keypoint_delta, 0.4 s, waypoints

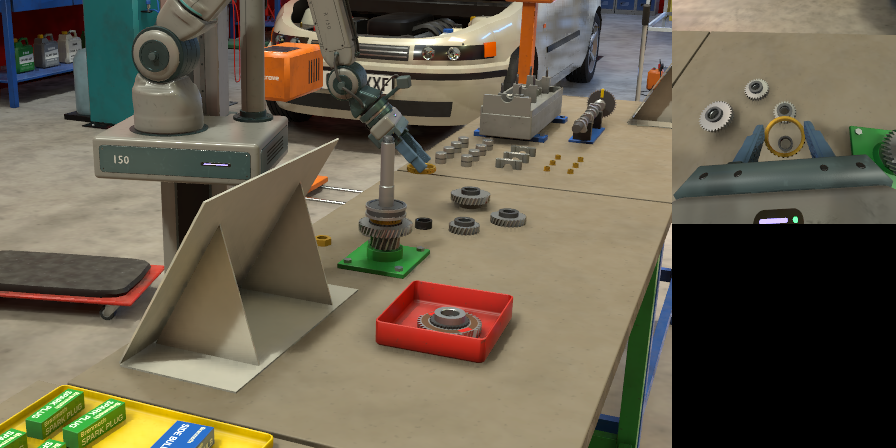R 181 478 1927, 69 71 -14, -20 1 -98, 56. Base. Camera 1420, 0 30 95, 100 -1 0

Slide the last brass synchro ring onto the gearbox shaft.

R467402416499500452480500486 B500500500
